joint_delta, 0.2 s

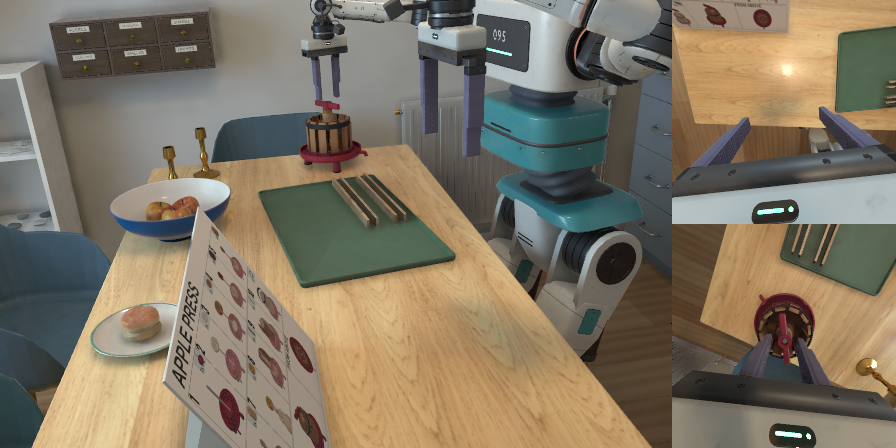R joints 63 93 -55 72 -91 98 -119, 324 -677 223, 0 1 -100, 99 14 0, 46. L joints 117 60 -90 101 108 -109 44, 420 320 356, 0 0 -100, 0 -100 0, 128. Torso joints 377. Base. Camera 863 1198 640, -25 -88 -40, -95 30 -6

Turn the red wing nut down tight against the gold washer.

R502490505487489503495500 B500500500
